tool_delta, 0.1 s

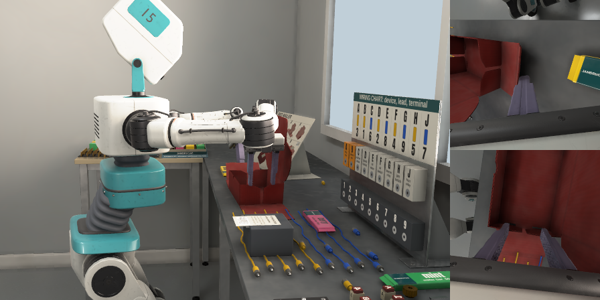R 129 356 1494, -2 98 20, 99 -2 16, 68. L 74 385 1862, 8 81 -58, -36 56 74, 0. Base. Camera 444, 0 16 99, 100 -1 0

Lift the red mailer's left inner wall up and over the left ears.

R494501519502499501502 L502487519509503500500 B500500500
